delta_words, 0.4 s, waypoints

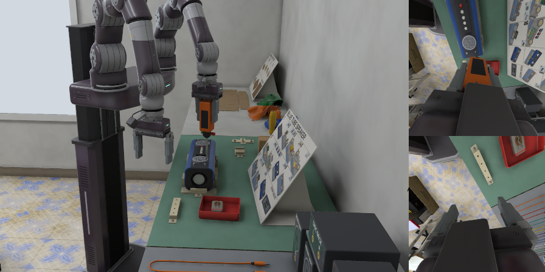R -150 487 1197, 0 100 1, 92 0 -39, 94. L 15 420 1393, 2 100 2, 92 -1 -40, 46. Base. Camera 697, 0 33 94, 100 -1 0

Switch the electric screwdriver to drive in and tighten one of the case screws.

R near 1 tipright 1 L left 6 down 14 near 3 close 10 B500500500
